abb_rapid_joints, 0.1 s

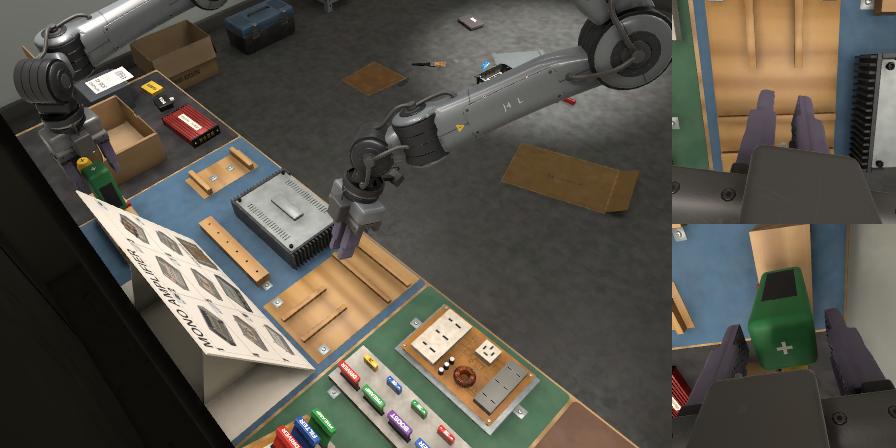R joints 21 2 1 68 -43 -89 -51, 529 -213 206, 0 0 -100, 100 4 0, 64. L joints -19 39 -38 108 -4 -52 45, 276 208 133, 34 -7 -94, -20 -98 0, 17. Torso joints 767. Base. Camera 645 677 868, -40 -53 -75, -74 66 -7
T_ROB_R: MoveAbsJ [20.7,1.6,1.0,68.1,-43.0,-88.5,-50.8], vmax, fine, tool0;
T_ROB_R: g_MoveTo 63.7;
T_ROB_L: MoveAbsJ [-19.4,39.2,-38.0,107.9,-3.7,-51.7,44.5], vmax, fine, tool0;
T_ROB_L: g_MoveTo 17.1;
Set_torso [767.3];
Set_base [0.0,0.0,0.0];

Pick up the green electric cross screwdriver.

T_ROB_R: MoveAbsJ [21.7,4.3,-4.3,61.9,-39.7,-81.2,-50.4], vmax, fine, tool0;
